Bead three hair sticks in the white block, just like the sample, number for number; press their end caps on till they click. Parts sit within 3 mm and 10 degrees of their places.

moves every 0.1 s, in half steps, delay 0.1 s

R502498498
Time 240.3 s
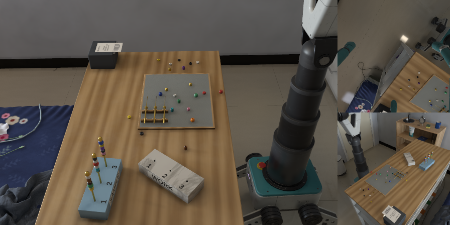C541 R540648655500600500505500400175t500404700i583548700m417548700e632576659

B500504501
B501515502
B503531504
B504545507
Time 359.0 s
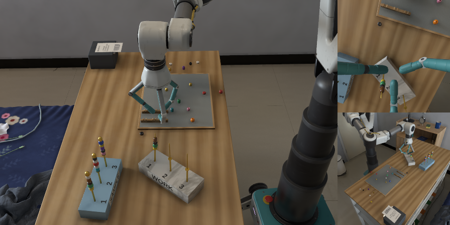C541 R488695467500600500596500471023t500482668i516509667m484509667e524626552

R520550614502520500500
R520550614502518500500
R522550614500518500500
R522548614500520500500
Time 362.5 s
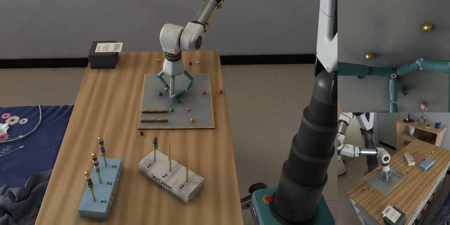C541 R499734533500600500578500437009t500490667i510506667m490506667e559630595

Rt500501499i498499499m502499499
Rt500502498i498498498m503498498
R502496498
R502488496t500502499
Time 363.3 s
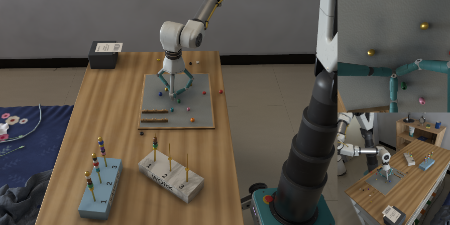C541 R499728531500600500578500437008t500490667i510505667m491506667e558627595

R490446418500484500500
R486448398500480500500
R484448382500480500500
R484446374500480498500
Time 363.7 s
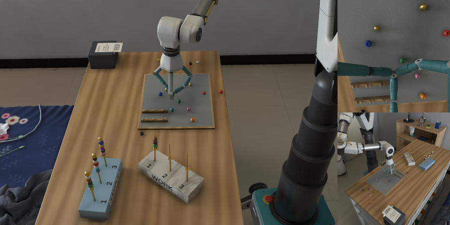C541 R497719517500600500583500444008t500490667i510505667m491506667e549629587

R483446372500480498500
R481444374500478500500
R481446374500478500500
R483446374500478500500
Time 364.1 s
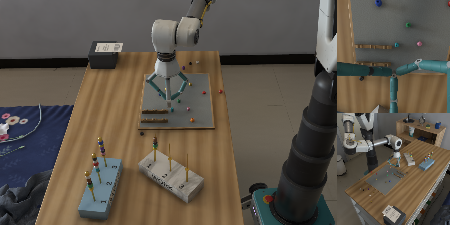C541 R493710496501600500589499455008t500490667i510505667m491506667e537630573

R483446372500480500500e438488404
R483446372500480502500e442482402
R483446374500480502500
R483448374500480502500
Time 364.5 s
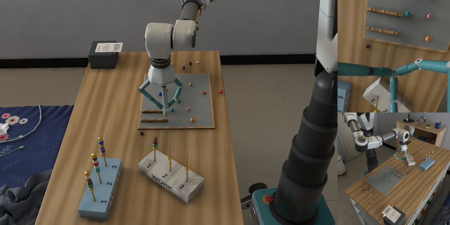C541 R490701474501600500594500467008t500490667i510505667m491506667e526628555

R484448378498480500500
R486452384498480500500
R488460402498482500500
R492470424500484502500
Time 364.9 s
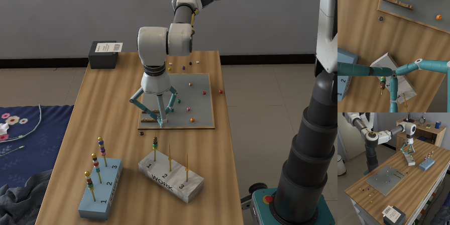C541 R487693453501600500598499478008t500490667i510505667m491506667e519624536

R494486446
R496498462
R498504478
hold
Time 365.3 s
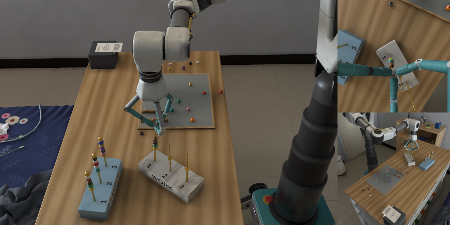C541 R485691444500600500599500484008t500490667i510505667m491506667e518623529

hold
hold
R502498498
R502502498
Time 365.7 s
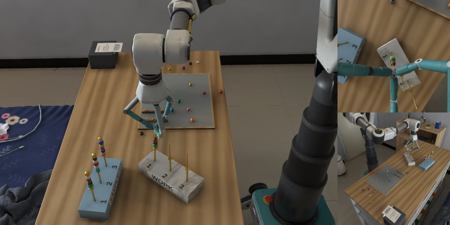C541 R485691443500600500599500484008t500490667i510505667m491506667e518623529

R500506500t500501500i497499498m502498498
R500512500
R500512500
R502512498
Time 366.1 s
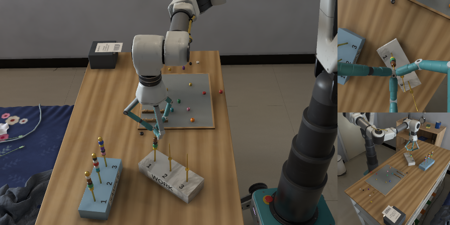C541 R485693443500600500599500484008t500490667i509506667m491505667e518624529

R502508498
R502508498
R502506498
R502508498
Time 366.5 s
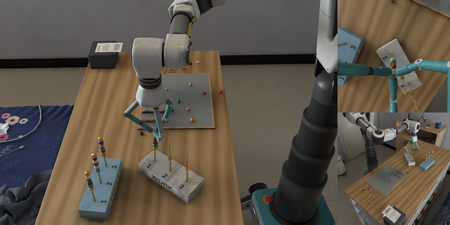C541 R485695443500600500599500484008t500490667i509506667m491505667e519625529

R502508498
R502512500t500502499i499499499m502499499
R502512500
R502514500
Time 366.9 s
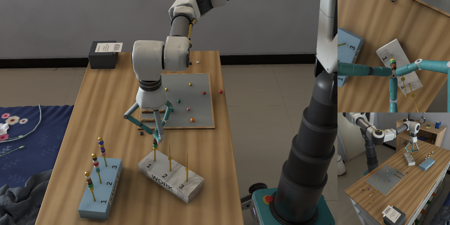C541 R485697443500600500599500484008t500490667i510506667m491505667e519626529

R502512498
R504512498
R504508498
hold
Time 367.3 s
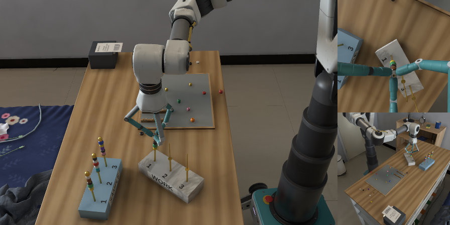C541 R485700443500600500599500484008t500490667i510506667m491505667e519627529

hold
R502498498
hold
Rm501499500
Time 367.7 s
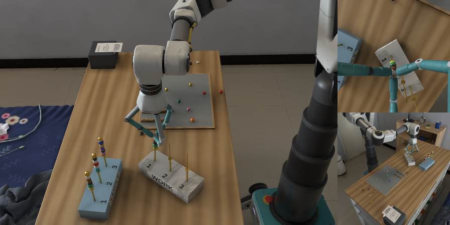C541 R485700443500600500599500484008t500490667i510506667m491505667e519627529

Rt500501500i499500500m501500500
Rt500499500i501500500m499500500
Ri501501500m499501500
Rt500498500i502501500m498501500
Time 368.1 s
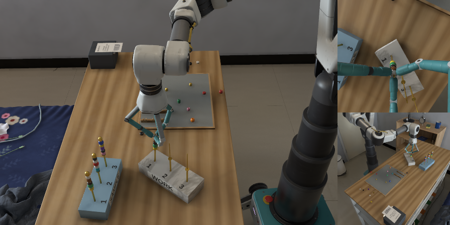C541 R485700443500600500599500484010t500489668i511506667m490506667e519627529

Rt500497500i502501500m498501500
Rt500494500i504502500m496502500
Rt500494500i504502500m496503500
hold
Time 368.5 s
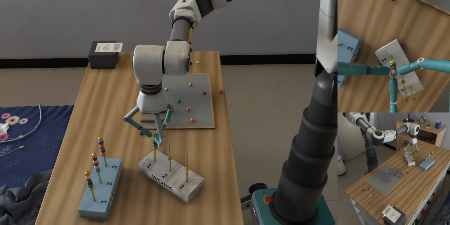C541 R485700443500600500599500484020t500483668i514508667m486508667e519627529

hold
R502496498
R502480502
R504458508
R506452524500502500500
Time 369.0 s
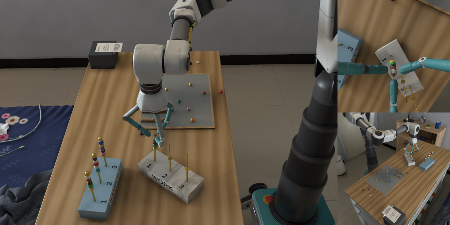C541 R485697444500600500599500484023t500482668i516509667m485509667e519626529

R510462540500504498500
R512492562500510498500
R514516578502516500500
R518540594502520500500
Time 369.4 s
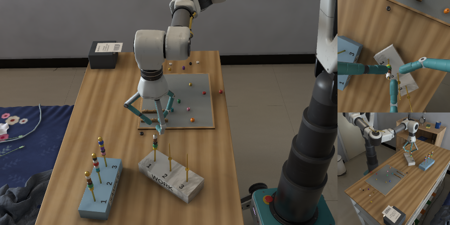C541 R486694453500600500598500479023t500482668i516509667m485509667e520626539

R520552604502522500500
R522558612500522500500e542520604
R522560614500522500500
R522558614500520500500
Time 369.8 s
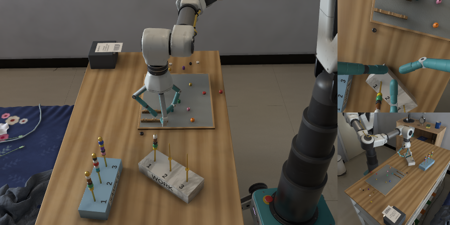C541 R490704472500600500594500466023t500482668i516509667m485509667e527629556

R522558612500520498500
R522560612500520498500
R522560614500522500500
R520556608502522500500
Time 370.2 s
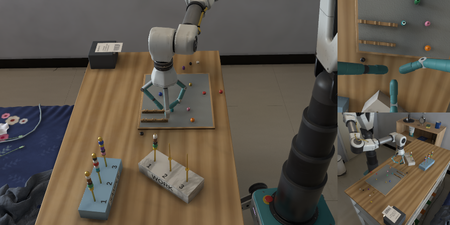C541 R493715492501600500589499455023t500482668i516509667m485509667e537632572

R520552600502522500500
R516544580500518500500
R514538564500512500500
R508532542
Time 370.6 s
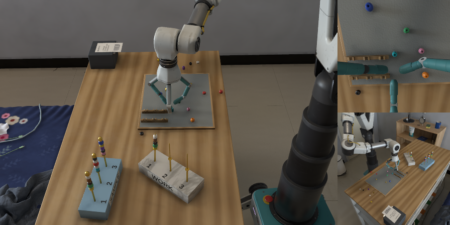C541 R496723508501600500583499445023t500482668i516509667m485509667e546633582

R506532528
R504522514
R504512506
hold
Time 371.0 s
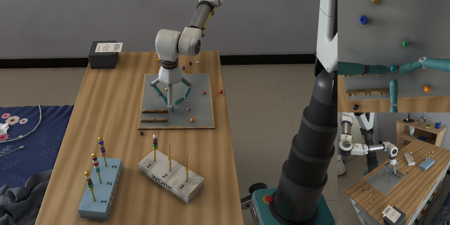C541 R497728512501600500583499444023t500482668i516509667m485509667e548634584

R502498498
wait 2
R502508496
R500520496
R502530496
R502528498
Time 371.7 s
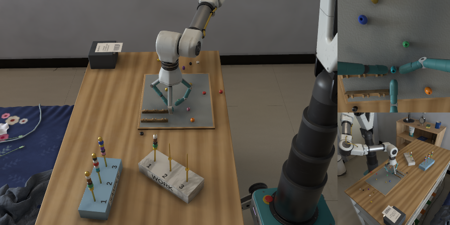C541 R496730511501600500583499444023t500482668i516509667m485509667e548635583

R502520498
hold
hold
hold
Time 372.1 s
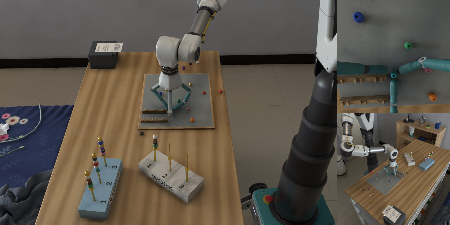C541 R496734511501600500583499444023t500482668i516509667m485509667e548636582

Rt500502500i499500500m501499500
Rt500505500i496498500m504497500
Rt500505500
Rt500505500i496498500m504498500
Rt500505500i496498500m504498500
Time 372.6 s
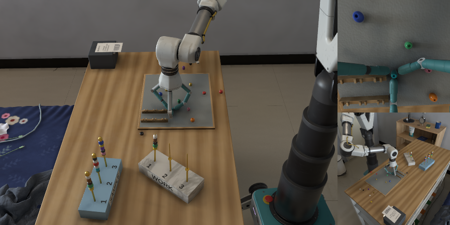C541 R496734511501600500583499444014t500487668i512507667m488507667e548636582

Rt500505500i496498500m504498500
Rt500505500i496498500m504498500
Rt500501499i499499499m502499499
Rt500502498i498498498m503498498
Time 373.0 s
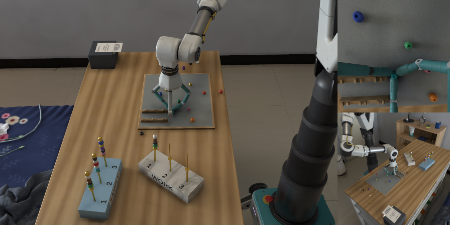C541 R496734511501600500583499444008t500491668i510506668m491506668e548636582

R502496498
R502492498m502498498
R502470496
R502444492
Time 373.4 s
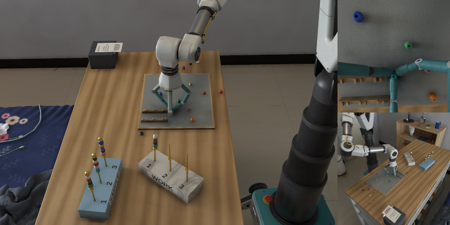C541 R496733511501600500583499444008t500490668i510505667m491505667e548636583

R502422474
R502412450500496500500
R502418420500488500500e454480464
R502428398502482500500
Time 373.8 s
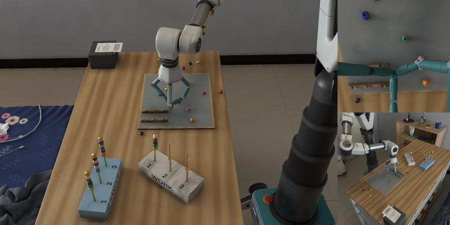C541 R496721506500600499584499445008t500491668i510505667m491505667e544632581

R502440382502480500500
R502444374502480498500
R501446372500480498500
R501444370500480500500
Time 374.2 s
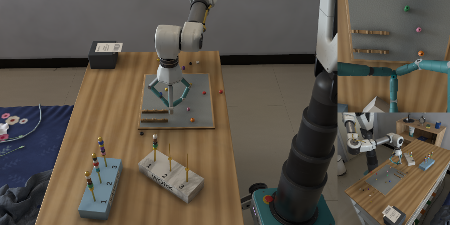C541 R496710486501600500590500455008t500491668i510505667m491505667e533632566

R501446372500480500500
R501446372500480500500
R501446370498480500500
R501446372498480500500
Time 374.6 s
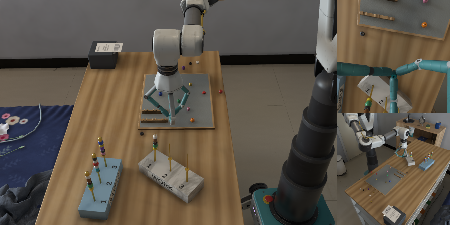C541 R496701464501600501594499467008t500491668i510505667m491505667e524630548

R501446374498480502500i497500499
R502448380500480502500
R502456396500482502500
R502466416500484500500
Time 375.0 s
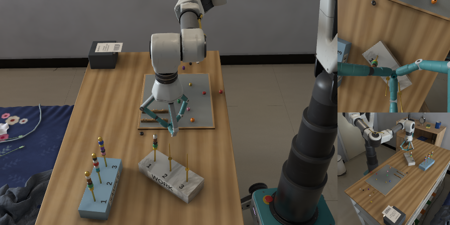C541 R496692443501600500598499478008t500491667i509506667m490505667e519626529

R502482440
R502496456
R502504472
hold
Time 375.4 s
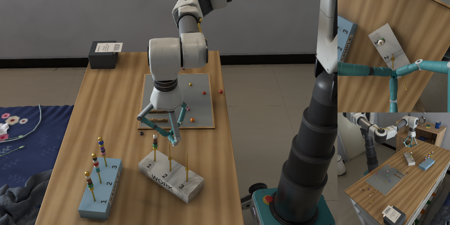C541 R496690432501600500599499484008t500491667i509506667m490505667e518625520

hold
hold
Ri498498499m503499499
R502500500
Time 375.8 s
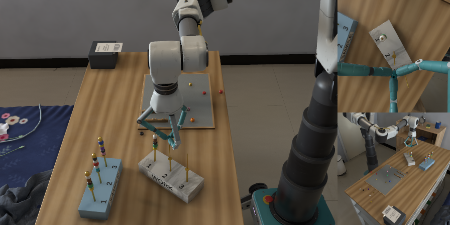C541 R496690431501600500599499484008t500491667i509506667m490505667e518625520

R502506504
R502510506
R502512506
R500510504
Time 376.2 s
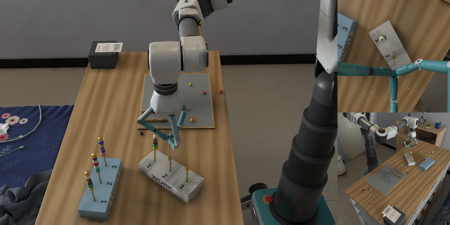C541 R496691432501600500599499484008t500491667i509506667m491506667e518626521

R500510504
R500510502
R502512502
R502510500
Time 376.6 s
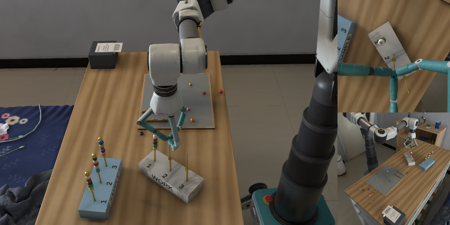C541 R495693433501600500599499484008t500491667i509506667m491506667e519627522

R502508498
R502506498
R504506498
R504508498
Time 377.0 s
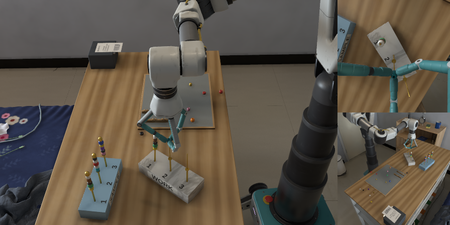C541 R495695433501600500599499484008t500491667i509506667m491506667e519627522

R504510498
R504512498
R504512498
R504512498
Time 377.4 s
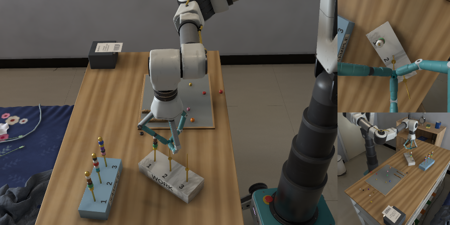C541 R496697433501600500599499484008t500491667i509506667m491506667e519628522

R502512498
R502512498
R502514498
R504514498
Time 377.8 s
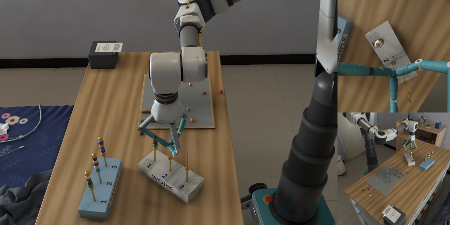C541 R496700433501600500599499484008t500491667i509506667m491506667e520630522

R504514500
R504512500
R504512500
R504512498
